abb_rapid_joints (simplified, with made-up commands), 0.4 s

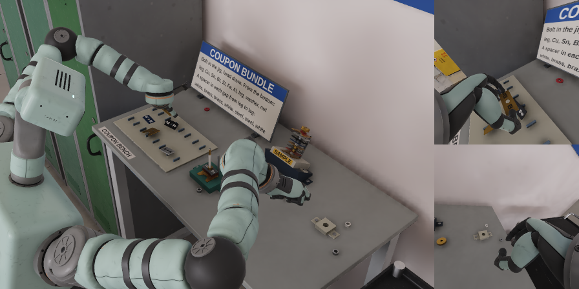R joints 147 92 -119 120 -131 84 -89, 570 -308 155, 29 24 -93, 65 -76 0, 11, tips 15 23 90, 14 56 91, 5 37 62. L joints 132 61 -118 103 -136 104 -49, 620 270 68, 43 0 -90, 0 -100 0, 27, tips 13 -13 91, 13 -67 91, 5 -38 52. Torso joints 121. Base. Camera -45 -854 937, 48 63 -61, 80 -60 0
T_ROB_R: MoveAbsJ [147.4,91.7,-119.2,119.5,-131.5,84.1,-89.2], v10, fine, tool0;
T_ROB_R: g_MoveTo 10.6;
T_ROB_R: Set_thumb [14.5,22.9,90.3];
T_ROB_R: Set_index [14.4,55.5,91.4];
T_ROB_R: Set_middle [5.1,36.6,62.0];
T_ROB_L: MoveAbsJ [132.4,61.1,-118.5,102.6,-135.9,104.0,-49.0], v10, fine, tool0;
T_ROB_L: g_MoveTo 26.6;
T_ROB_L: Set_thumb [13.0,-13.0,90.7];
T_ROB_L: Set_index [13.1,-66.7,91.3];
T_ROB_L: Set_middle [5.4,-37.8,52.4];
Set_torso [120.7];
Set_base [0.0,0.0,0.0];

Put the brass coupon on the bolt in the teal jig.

T_ROB_R: g_MoveTo 10.4;
T_ROB_R: Set_thumb [14.6,23.3,90.9];
T_ROB_R: Set_index [14.7,55.4,91.9];
T_ROB_R: Set_middle [5.0,36.6,62.1];
T_ROB_L: MoveAbsJ [137.4,49.0,-114.1,100.7,-130.0,112.9,-47.1], v300, fine, tool0;
T_ROB_L: g_MoveTo 11.5;
T_ROB_L: Set_thumb [13.2,-17.0,89.6];
T_ROB_L: Set_index [14.2,-61.2,90.1];
T_ROB_L: Set_middle [5.4,-37.8,52.3];
Set_base [0.0,0.1,0.0];
